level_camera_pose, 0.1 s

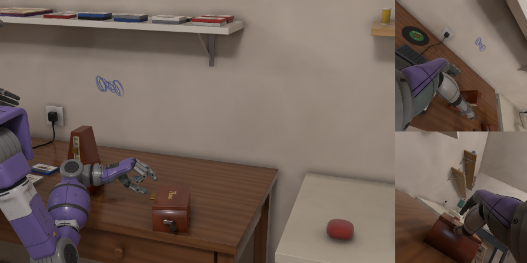R -140 632 1449, 78 62 5, 62 -78 4, 20, tips 15 22 125, 15 71 126, 6 43 74, -10 40 66. L -598 418 1652, 94 32 -10, 5 -41 -91, 96, tips 15 12 123, 21 -106 124, 4 -106 125, -13 -107 122. Camera 737, 0 31 95, 100 -1 0
R465658612578562505562422504020t500500500i500500500m500500500r500500500 L350605663594532490505459409096t500500500i500500500m500500500r500500500

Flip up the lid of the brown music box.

R465661609577564497564423498020
